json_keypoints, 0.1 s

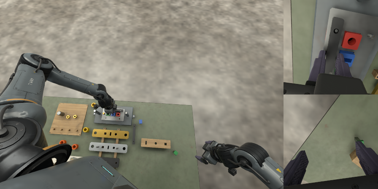R 350 -300 212, 0 0 -100, -98 18 0, 94. L 258 336 61, -1 -1 -100, -87 -50 1, 23. Base. Camera 206 31 940, 30 20 -93, 56 -83 0
{"right": {"points": [349.9, -300.2, 331.8, 406.4, -309.9, 212.0, 294.2, -289.8, 211.7]}, "left": {"points": [258.5, 336.9, 180.8, 239.4, 325.0, 61.1, 276.3, 346.2, 60.6]}, "base": [0.0, 0.0, 0.000]}

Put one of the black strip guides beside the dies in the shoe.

{"right": {"points": [349.9, -300.2, 332.1, 406.4, -309.9, 212.2, 294.2, -289.8, 211.9]}, "left": {"points": [260.9, 331.3, 203.8, 237.2, 318.4, 83.9, 285.0, 342.7, 83.8]}, "base": [0.1, 0.0, 0.000]}
